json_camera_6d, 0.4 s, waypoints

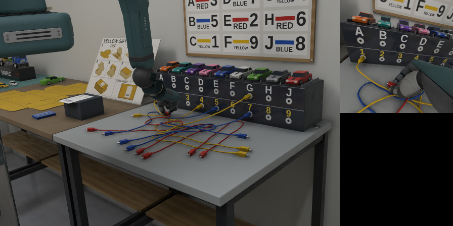R -13 -2 1396, -13 71 69, 92 -17 35, 0, tips 15 38 124, 16 59 126, 7 45 63. Base. Camera 407, -7 -96 -28
{"arm": {"position": [-0.013, -0.002, 1.396], "rotation": [-0.362, -0.686, 0.631, 0.923, -0.167, 0.348], "gripper": 0.000, "thumb": [0.015, 0.038, 0.124], "index": [0.016, 0.059, 0.126], "middle": [0.007, 0.045, 0.063]}, "base": [0.000, 0.000, 0.000]}

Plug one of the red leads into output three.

{"arm": {"position": [-0.011, 0.003, 1.396], "rotation": [-0.358, -0.687, 0.633, 0.925, -0.166, 0.343], "gripper": 0.000, "thumb": [0.016, 0.044, 0.122], "index": [0.018, 0.049, 0.123], "middle": [0.007, 0.045, 0.064]}, "base": [0.000, 0.000, 0.000]}
